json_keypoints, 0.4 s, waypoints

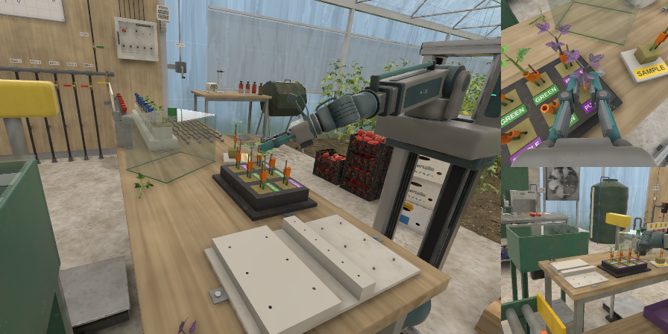R 706 -66 973, 70 -50 -50, -57 -82 2, 13. Camera 1099 543 1174, -46 -81 -35, -88 47 7
{"arm": {"points": [621.9, -5.1, 1032.8, 715.8, -52.2, 972.6, 696.9, -79.2, 973.2]}}

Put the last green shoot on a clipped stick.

{"arm": {"points": [598.2, 11.9, 1051.7, 690.8, -33.9, 988.5, 671.6, -60.8, 988.5]}}
